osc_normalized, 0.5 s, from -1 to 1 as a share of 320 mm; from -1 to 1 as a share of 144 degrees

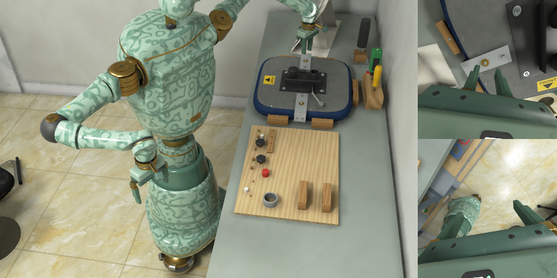R 358 -407 202, -1 0 -100, 0 -100 0, 110. L 183 725 134, 1 1 -100, -5 -100 -1, 34. Base. Camera 1296 -1010 1367, -55 51 -66, 72 69 -6

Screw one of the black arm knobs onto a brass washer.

[0.000, 0.000, 0.000, 0.000, 0.000, 0.000, -1.00, 0.218, -0.312, 0.134, 0.002, 0.002, -0.056, 0.39, 0.000, 0.000, 0.000]
